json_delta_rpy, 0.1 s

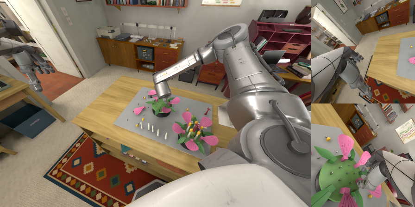R 597 -341 138, -5 -24 -97, 86 -50 8, 19, tips 15 26 134, 17 75 135, 7 47 74, -11 44 67. L 587 191 483, 0 0 -100, -100 0 0, 104, tips 9 10 133, 25 -112 135, 6 -113 135, -11 -113 131. Base. Head -25 47. Camera 128 -35 694, 62 -29 -73, -42 -91 0

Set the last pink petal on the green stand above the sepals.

{"right": {"position": {"x": 9.4, "y": 18.5, "z": 4.5}, "rotation": {"roll": -1.7, "pitch": 0.1, "yaw": 3.1}, "grip": 0.19}, "left": {"position": {"x": 0.1, "y": 0.4, "z": -0.1}}}
